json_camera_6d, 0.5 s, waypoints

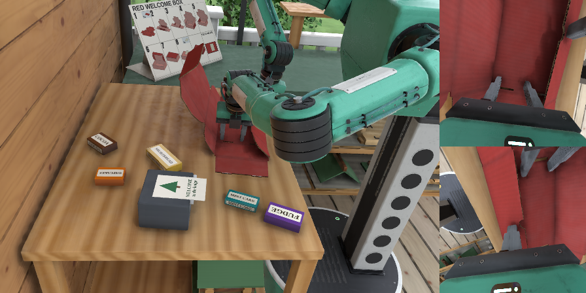R 127 -114 1200, -24 81 53, -97 -23 -9, 0. L 39 -33 1121, -8 66 75, 100 9 2, 50. Base. Camera 605, 8 -83 -55
{"right": {"position": [0.127, -0.114, 1.200], "rotation": [-0.049, 0.534, -0.844, -0.969, -0.232, -0.091], "gripper": 0.000}, "left": {"position": [0.039, -0.033, 1.121], "rotation": [0.053, -0.748, 0.662, 0.996, 0.090, 0.021], "gripper": 0.050}, "base": [0.000, 0.000, 0.000]}

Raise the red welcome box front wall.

{"right": {"position": [0.211, -0.114, 1.200], "rotation": [-0.083, 0.513, -0.854, -0.983, -0.181, -0.013], "gripper": 0.000}, "left": {"position": [0.038, -0.021, 1.127], "rotation": [0.060, -0.744, 0.665, 0.995, 0.095, 0.016], "gripper": 0.050}, "base": [0.000, 0.000, 0.000]}
